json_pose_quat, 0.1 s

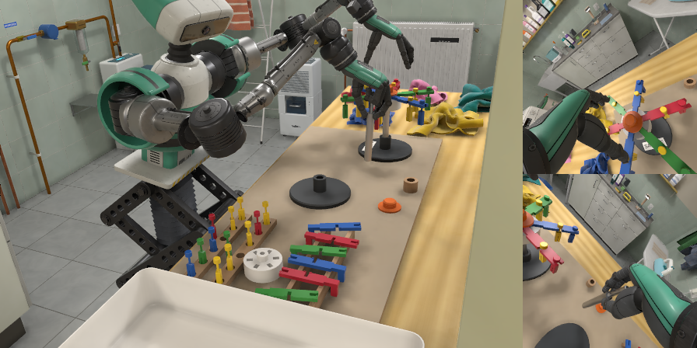R 585 4 220, 1 1 -100, 97 25 1, 9, tips 16 35 124, 24 58 125, 6 59 125, -10 43 56, -22 42 51. L 562 274 266, 0 -1 -100, -98 -18 0, 96, tips 15 12 123, 21 -106 124, 4 -106 125, -13 -107 122, -28 -104 102. Base. Camera 851 -1135 640, -40 80 -44, 91 42 -7
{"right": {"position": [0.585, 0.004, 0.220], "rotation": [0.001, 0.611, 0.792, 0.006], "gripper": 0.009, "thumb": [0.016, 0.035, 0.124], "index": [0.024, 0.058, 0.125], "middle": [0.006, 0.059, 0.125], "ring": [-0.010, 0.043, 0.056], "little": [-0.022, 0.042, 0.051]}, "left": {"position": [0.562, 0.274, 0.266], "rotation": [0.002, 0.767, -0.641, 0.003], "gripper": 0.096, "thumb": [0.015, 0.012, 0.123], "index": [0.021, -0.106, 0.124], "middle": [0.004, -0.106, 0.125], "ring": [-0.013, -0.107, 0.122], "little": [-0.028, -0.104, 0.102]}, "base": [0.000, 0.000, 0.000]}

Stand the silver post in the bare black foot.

{"right": {"position": [0.536, -0.021, 0.222], "rotation": [-0.002, 0.610, 0.792, 0.001], "gripper": 0.000, "thumb": [0.017, 0.049, 0.119], "index": [0.022, 0.052, 0.123], "middle": [0.006, 0.051, 0.122], "ring": [-0.010, 0.042, 0.056], "little": [-0.021, 0.041, 0.051]}}
